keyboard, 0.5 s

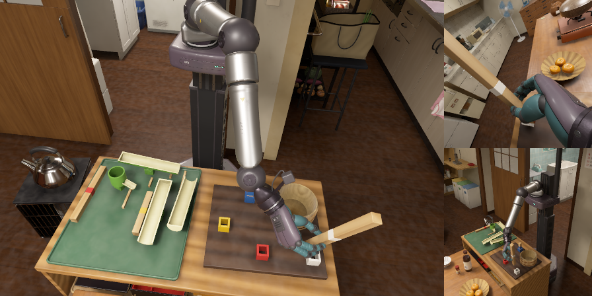R 276 680 365, 89 46 0, -11 20 -97, 16, tips 15 30 124, 23 61 126, 4 61 125, -10 42 56, -22 42 51. Base. Camera 853, 3 70 71, 100 -4 0

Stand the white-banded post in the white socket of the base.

> d16 f21 w1 l1 x15 thumb -1 -1 0 ring 0 1 -1
